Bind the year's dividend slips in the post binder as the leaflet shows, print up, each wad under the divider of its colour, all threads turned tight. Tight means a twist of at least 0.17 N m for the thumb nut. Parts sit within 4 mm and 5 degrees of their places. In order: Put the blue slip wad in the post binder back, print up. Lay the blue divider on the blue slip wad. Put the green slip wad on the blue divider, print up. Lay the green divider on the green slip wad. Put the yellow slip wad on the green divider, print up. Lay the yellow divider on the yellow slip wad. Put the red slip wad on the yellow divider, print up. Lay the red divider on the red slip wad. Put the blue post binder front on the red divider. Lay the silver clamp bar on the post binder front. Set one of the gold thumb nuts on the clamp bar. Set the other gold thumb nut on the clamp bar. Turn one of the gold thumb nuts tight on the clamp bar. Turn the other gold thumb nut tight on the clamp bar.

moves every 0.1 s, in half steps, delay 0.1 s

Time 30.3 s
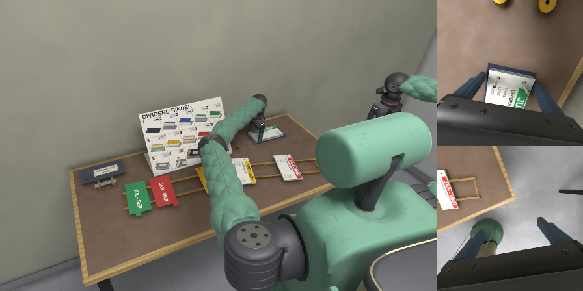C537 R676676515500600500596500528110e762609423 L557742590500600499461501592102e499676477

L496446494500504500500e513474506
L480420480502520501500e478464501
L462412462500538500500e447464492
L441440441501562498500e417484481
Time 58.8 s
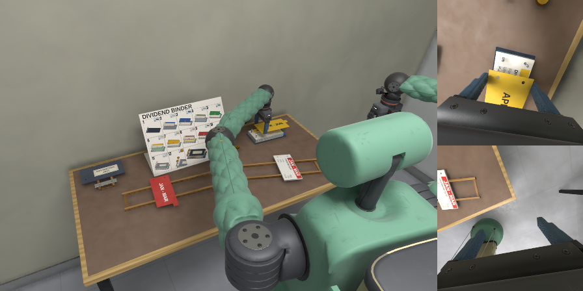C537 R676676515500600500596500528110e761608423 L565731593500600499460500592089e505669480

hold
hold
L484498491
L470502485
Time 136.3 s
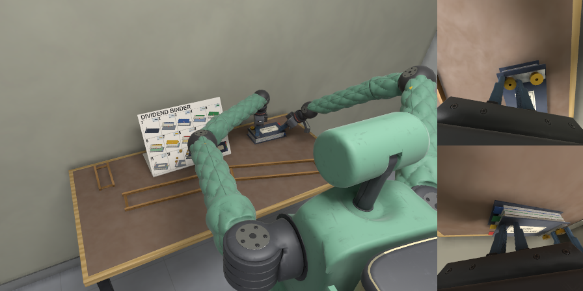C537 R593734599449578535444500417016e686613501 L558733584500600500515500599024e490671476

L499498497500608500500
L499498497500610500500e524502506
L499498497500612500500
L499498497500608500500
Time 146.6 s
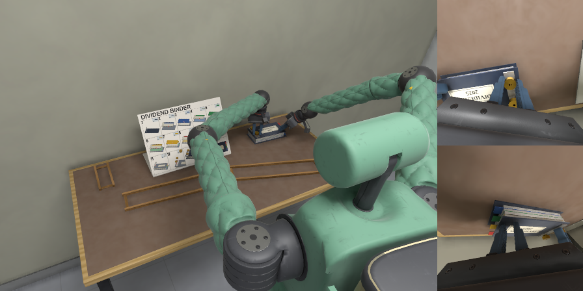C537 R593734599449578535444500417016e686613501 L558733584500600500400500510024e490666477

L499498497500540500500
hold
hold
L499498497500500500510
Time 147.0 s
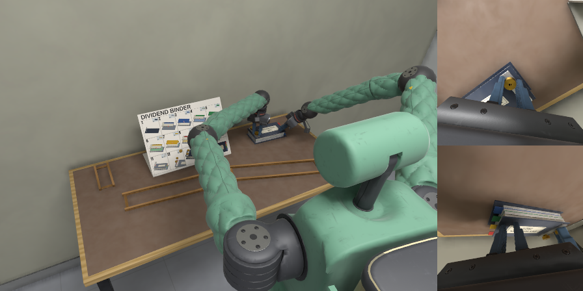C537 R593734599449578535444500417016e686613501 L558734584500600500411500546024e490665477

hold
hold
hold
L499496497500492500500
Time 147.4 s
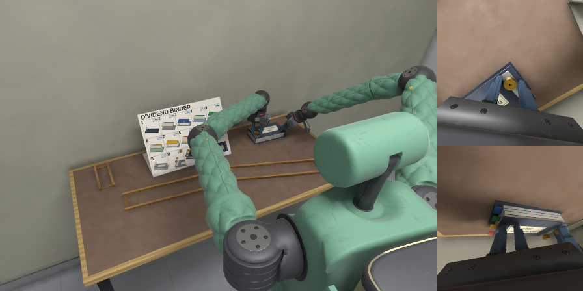C537 R593734599449578535444500417016e686613501 L558734584500600500411500546034e490666477

L499496497500456500500
L499496497500418500500e521506503
L497496497502400501500
L499494497502396501500
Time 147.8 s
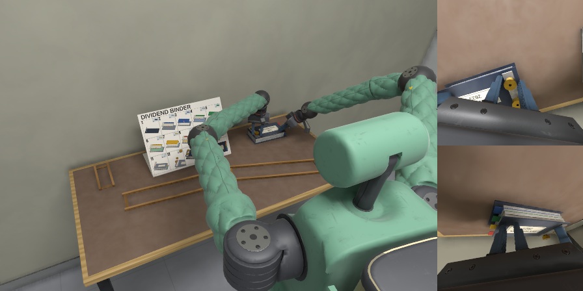C537 R593734599449578535444500417016e686613501 L558734584500600500400500506034e490665477

L499498497501394498500e522514505
L499498497500396500500
L499496497500396500500
L499498497500398500500e523512503
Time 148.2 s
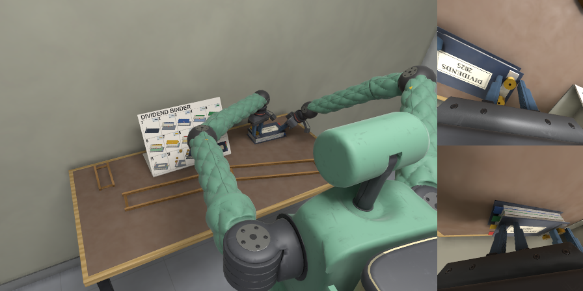C537 R593734599449578535444500417016e686612501 L558733584500600500426500433034e489666477

L496496498500396500500
L499494497500396500500
L500498496500396500500e525512507
L499498497500394500500
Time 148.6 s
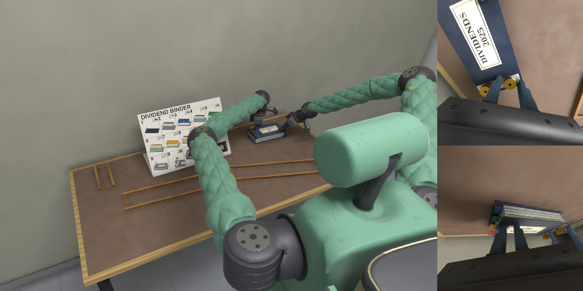C537 R593734599449578535444500417016e686613501 L558734583500600500495500400034e489667477

L498496499500394500500
L499498497500396500500e523510503
L499496497500396500500
L499496497500396500500
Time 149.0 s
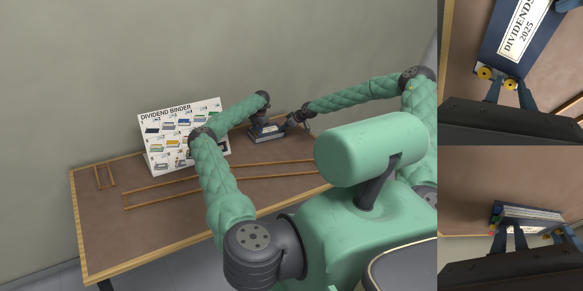C537 R593734599449578535444500417016e686612501 L558734584500600500567500426034e490668477

L499498497500394500500e523512503
L499498497500394500500
L499496497500394500500
L499496497500394500500e523512503
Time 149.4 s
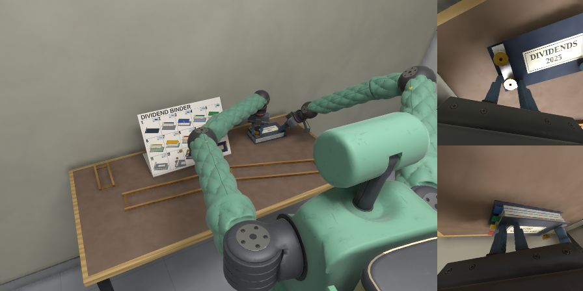C537 R593734599449578535444500417016e686613501 L558734584500600500600500496034e490668476

L499498497500396500500
L499496497500396500500
L500498496500396500500e521510503
L499496497500398500500
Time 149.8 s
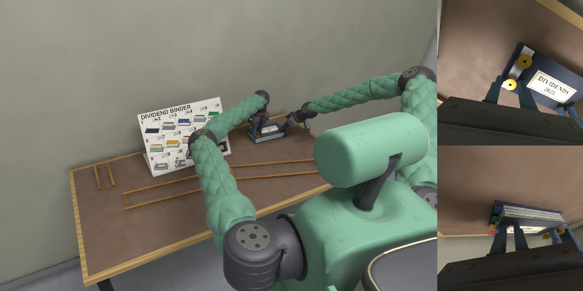C537 R593734599449578535444500417016e686613501 L558734584500600499573500569034e490670476

L499496497500396500500
L500498496500394500500e521512503
L499496497502394501500
L498496499502396501500
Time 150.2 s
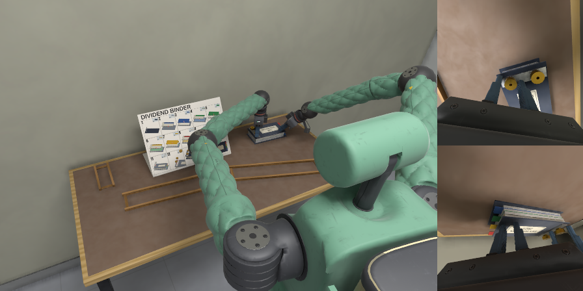C537 R593734599449578535444500417016e686612501 L558733583500600500503500600034e490671476

L499498497500396500500e524516504
L499498497500404500500
L499496497500440500500
hold
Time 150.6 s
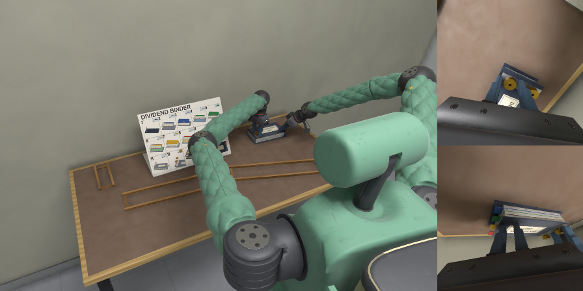C537 R593734599449578535444500417016e686613501 L558734584500600500436500577034e490672476

hold
hold
L499498497500500500485
hold
hold
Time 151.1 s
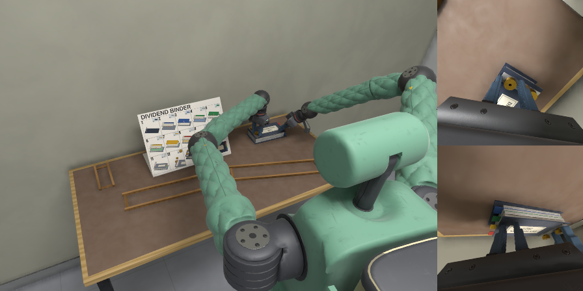C537 R593734599449578535444500417016e686613501 L558734584500600500433500574030e490673476

hold
L499496497500524500500
L499496497500566500493e524500506
L499496497500594500500
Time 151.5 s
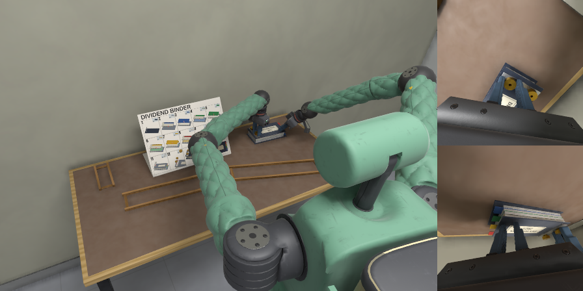C537 R593734599449578535444500417016e686613501 L558734584500600500438500579024e490673476

L499496497500602500504e522496505
L499496497501606498500
L499496497500604500500
L499496497500606500500e524500506
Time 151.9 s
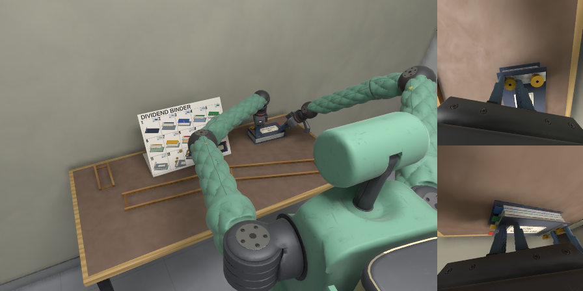C537 R593734599449578535444500417016e686613501 L558734584500600500507500600024e490671476

L499496497500602500500
L499496497500602500500e524502506
L499496497500604500500
L499496497500606500500e524502506
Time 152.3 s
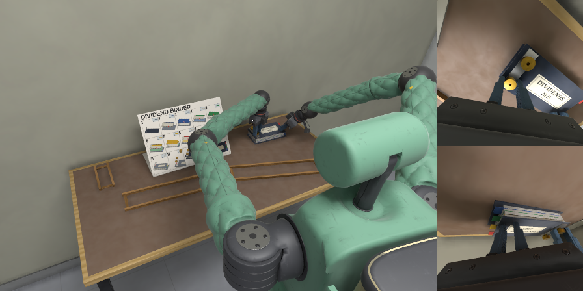C537 R593734599449578535444500417016e686613501 L558734584500600500576500565024e490670476

L499496497500604500500
L499496497500604500500e524502506
L497496497500606500500
L497496497500604500500e520500504
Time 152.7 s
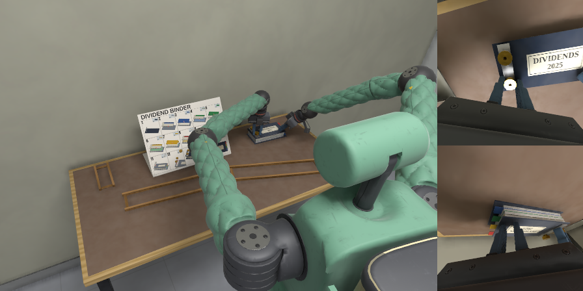C537 R593734599449578535444500417016e686612501 L558734584500600500600500491024e490669476

L497496497500602500500
L499496497500604500500
L499496497500604500500e525508507
L499496497500606500500
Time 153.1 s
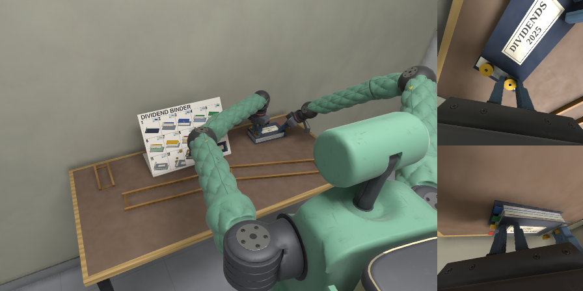C537 R593734599449578535444500417016e686612501 L558734584500600500565500424024e489668476

L497496497500604500500e525502509
L497496497500604500500
L497496497500604500500
L497496497500606500500e522502505
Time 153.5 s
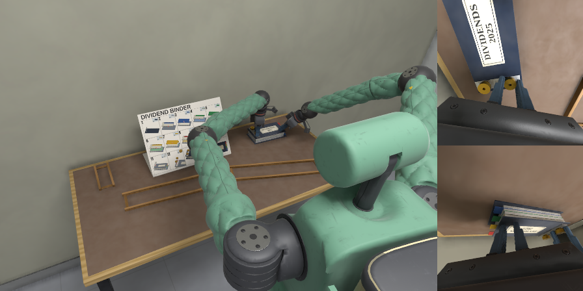C537 R593734599449578535444500417016e686612501 L558734584500600500501500400024e489667477

L499496497500606500500
L499496497500604500500
L499496497500606500500e524510504
L499496497500606500500
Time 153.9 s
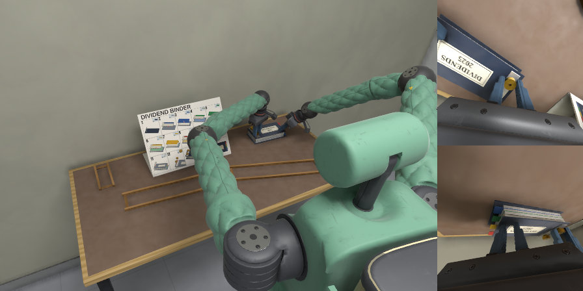C537 R593734599449578535444500417016e686613501 L558734584500600500430500429024e489666477

L499496497500604500500e523504503
L499496497500604500500
L499496497500606500500e523506503
L499496497500582500500
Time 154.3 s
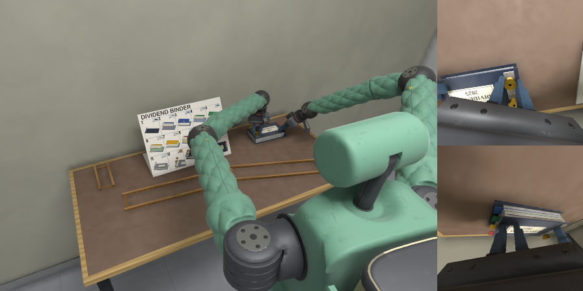C537 R593734599449578535444500417016e686612501 L558734584500600500400500510024e490666477

L499496497500538500500
hold
hold
L499496497501500498510
